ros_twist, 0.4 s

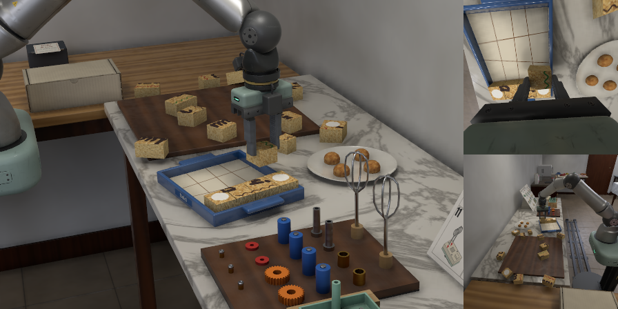R 554 -285 889, -1 0 -100, 97 25 -1, 43. Base. Camera 112 -1574 1441, 26 89 -38, 95 -30 -5

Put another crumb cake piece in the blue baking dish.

twist: {linear: {x: -0.001, y: -0.006, z: -0.003}, angular: {x: 0.00, y: 0.00, z: 0.00}}
gripper: {position: 0.041}
cmd_vel: {linear: {x: 0.000, y: 0.000}, angular: {z: 0.000}}
